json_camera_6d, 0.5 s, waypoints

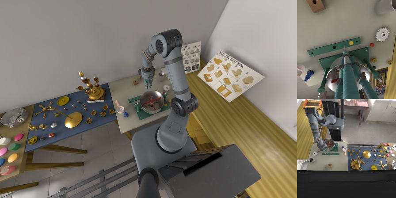R -2 -110 877, 1 53 85, 62 -67 41, 19. Base. Head -22 58. Camera 823, 0 -53 -85
{"arm": {"position": [-0.002, -0.110, 0.877], "rotation": [-0.785, -0.519, 0.338, 0.619, -0.668, 0.413], "gripper": 0.019}, "base": [0.000, 0.000, 0.000], "head": [-0.383, 1.011]}

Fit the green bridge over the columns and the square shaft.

{"arm": {"position": [-0.007, -0.070, 0.949], "rotation": [-0.818, -0.487, 0.307, 0.576, -0.694, 0.433], "gripper": 0.019}, "base": [0.000, 0.000, 0.000], "head": [-0.381, 1.008]}
